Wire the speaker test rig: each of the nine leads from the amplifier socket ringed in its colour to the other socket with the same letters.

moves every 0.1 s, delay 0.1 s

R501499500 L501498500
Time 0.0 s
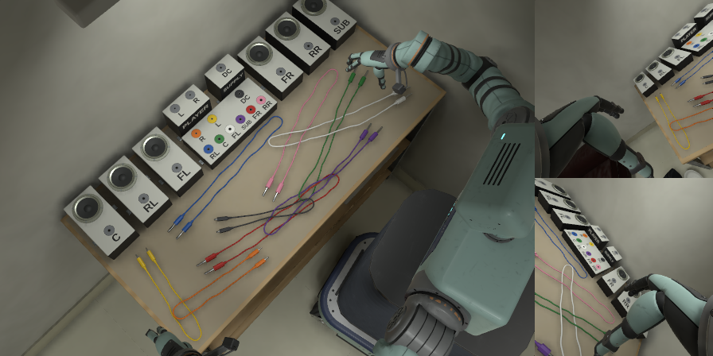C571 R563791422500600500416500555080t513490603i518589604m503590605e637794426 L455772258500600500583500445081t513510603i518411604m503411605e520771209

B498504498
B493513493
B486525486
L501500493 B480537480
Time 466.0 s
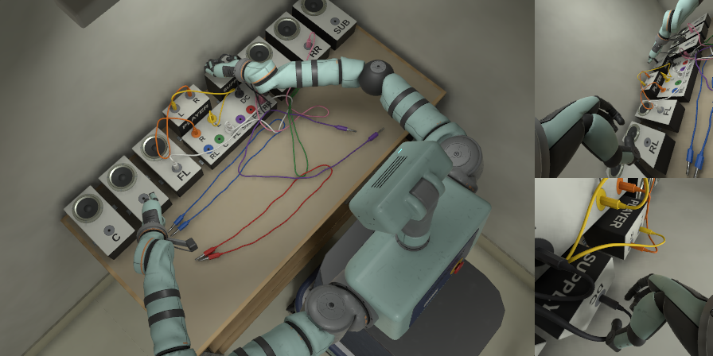C571 R465824456476549584404499473026t513512591i513565592m506536562e571792422 L434800335492597524530526408013t514478590i514443591m506463562e469757234

R505488487t501480508
R507487482499501500500t500490504i500504504
R507488479496503499500t500499501e500495500
R506490477493504499500t499503501e495493498
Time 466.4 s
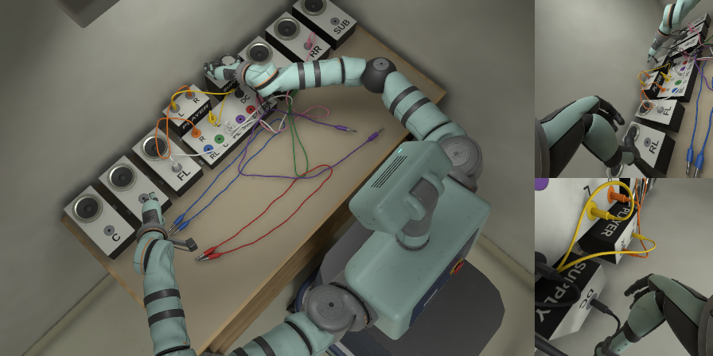C571 R466819451477550584404499474057t513488602i512581604m506536562e572790423 L434800335492597524530526408013t514478590i514443591m506463562e469757234

R504492475489507498500t499504501
R503493474486509497500t500503500
R502494474485510497500t500503500
R502494475485510498500t501503500
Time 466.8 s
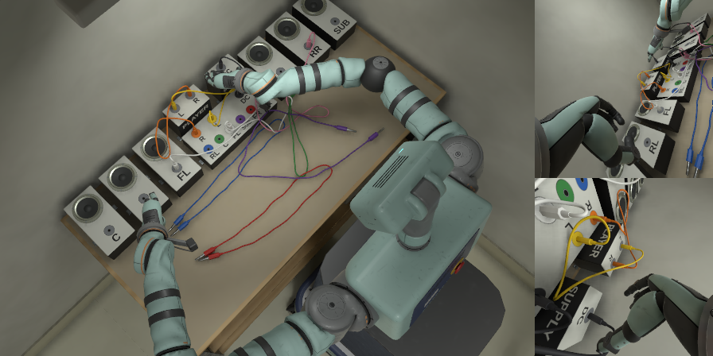C571 R468817440486563577401499484052t512494604i512581604m506536562e570788422 L434800335492597524530526408013t514478590i514443591m506463562e469757234

R503494476484510499500t500503500
R503494476484510499500
R503494476485510500500t500501500
R503495476485510501500
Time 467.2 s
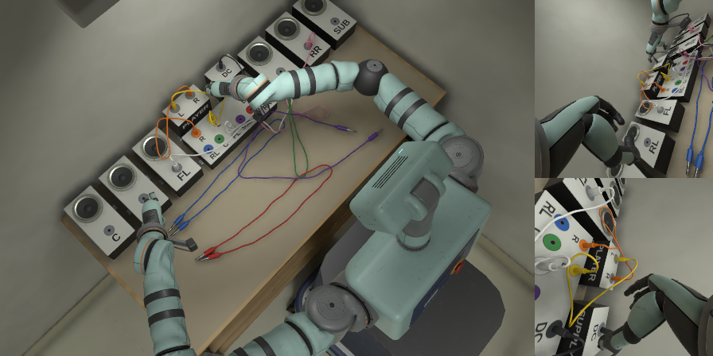C571 R469816429499580560400499499049t512497604i512581604m506536562e565786418 L434800335492597524530526408013t514478590i514443591m506463562e469757234

R505498475484509501500
R507500473484509502500
R510502471485510502500
R511504470485510503500e500504500
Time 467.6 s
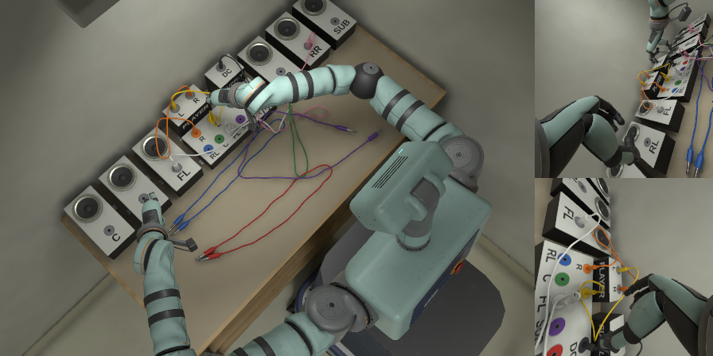C571 R471816417505592540401499514048t512498604i512581604m506536562e563787416 L434800335492597524530526408013t514478590i514443591m506463562e469757234

R511506470485510504500
R512507470485510504500
R512506469485510504500
R512506469485509505500
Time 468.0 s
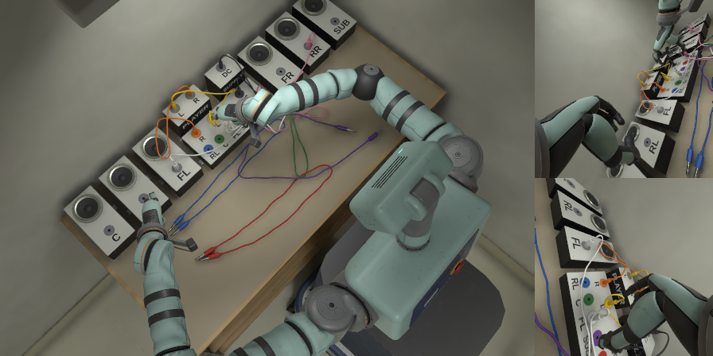C571 R475819403504598517404499529048t512498604i512581604m506536562e564789417 L434800335492597524530526408013t514478590i514443591m506463562e469757234

R513507469485509505500
R513506470485510506500
R512506471486510506500
R511506473488509506500
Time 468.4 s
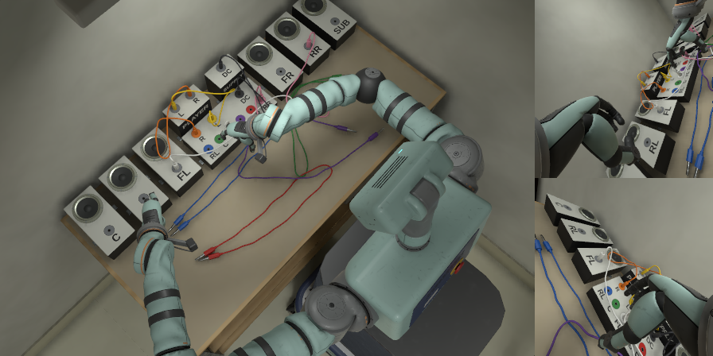C571 R480822388496600495410499543048t512498604i512581604m506536562e566795418 L434800335492597524530526408013t514478590i514443591m506463562e469757234

R508504479491506505500
R506502487494504503500
R504500494497502502500
hold
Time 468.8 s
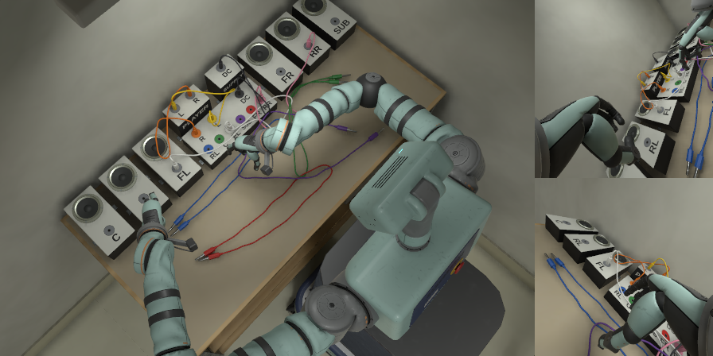C571 R483825379488598482415499553048t512498604i512581604m506536562e568800417 L434800335492597524530526408013t514478590i514443591m506463562e469757234

hold
hold
B500504500
B500515500
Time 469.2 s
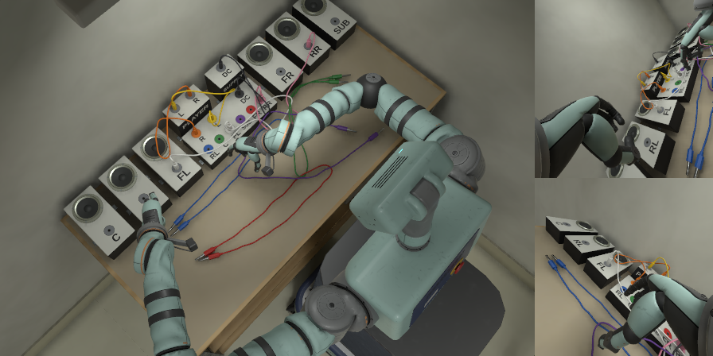C571 R483825378487597481415499553048t512498604i512581604m506536562e568800417 L434800335492597524530526408013t514478590i514443591m506463562e469757234

B499531499
B499544499
B499551499
B498553500
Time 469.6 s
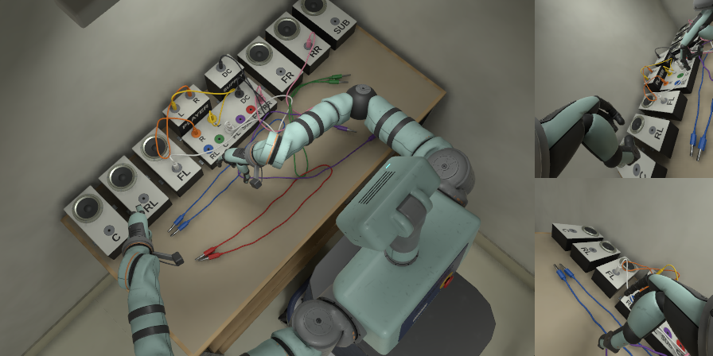C571 R474825367487597481415499553048t512498604i512581604m506536562e560800408 L425800325491597524529526408013t514478590i514443591m506463562e461757225

B498549500
B499538499
B500523499
hold
